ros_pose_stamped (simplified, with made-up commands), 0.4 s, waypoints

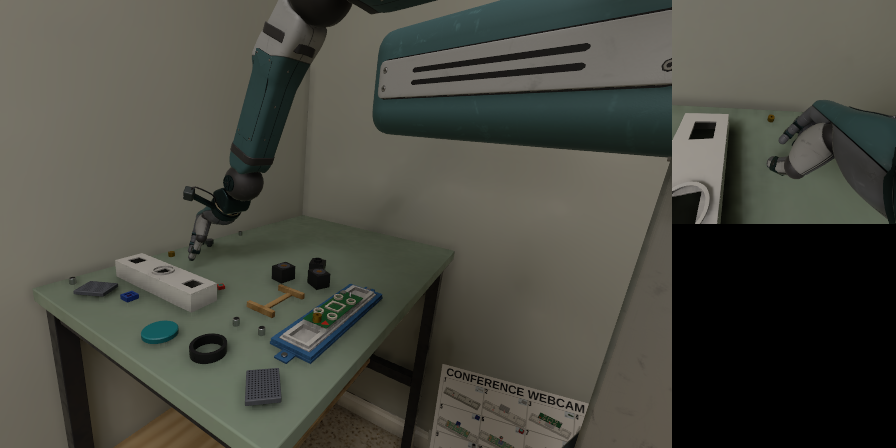R 683 237 839, 8 39 -92, 99 -16 2, 14, tips 15 26 124, 15 68 125, 6 43 74. Base. Camera -107 387 1133, 79 -55 -26, -55 -83 8
pose: {position: {x: 0.6829, y: 0.2367, z: 0.8394}, orientation: {x: -0.743, y: -0.638, z: -0.159, w: 0.123}}
gripper: {position: 0.0142}
thumb: {thumb_x: 0.0152, thumb_y: 0.0263, thumb_z: 0.1241}
index: {index_x: 0.0150, index_y: 0.0675, index_z: 0.1252}
middle: {middle_x: 0.0064, middle_y: 0.0435, middle_z: 0.0743}
base: {forward: 0.0000, left: 0.0000, turn_left: 0.000}

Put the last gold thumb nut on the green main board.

pose: {position: {x: 0.7669, y: 0.2645, z: 0.8305}, orientation: {x: -0.766, y: -0.594, z: -0.195, w: 0.150}}
gripper: {position: 0.0145}
thumb: {thumb_x: 0.0153, thumb_y: 0.0260, thumb_z: 0.1241}
index: {index_x: 0.0147, index_y: 0.0677, index_z: 0.1252}
